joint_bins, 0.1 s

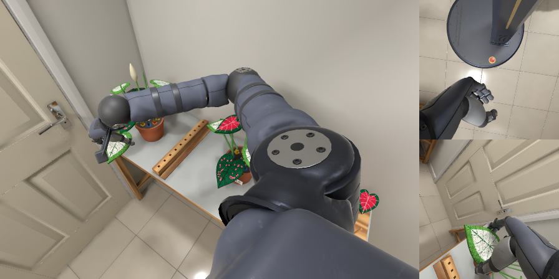R joints 65 53 -74 109 39 -70 28, 583 -247 1145, 13 -36 -92, 90 43 -4, 80, tips 15 -2 125, 24 92 125, 6 93 125, -10 42 58, -22 42 52. L joints -6 9 -97 12 38 -13 16, -93 308 594, -62 52 -59, -40 44 80, 21, tips 15 -29 124, 21 -64 125, 4 -65 125, -12 -65 122, -28 -67 109. Torso joints 927. Base. Head -56 49. Camera 103 -65 1635, 37 -55 -75, -83 -56 0

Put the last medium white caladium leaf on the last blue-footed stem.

128 128 128 127 128 128 128 172 128 128 128 128 128 128 128 128 128 128 128 128 128 128 128 128 129 128 129 128 127 129 56 128 128 128 128 128 128 128 128 128 128 128 128 128 128 128 128 136 128 128 128 128
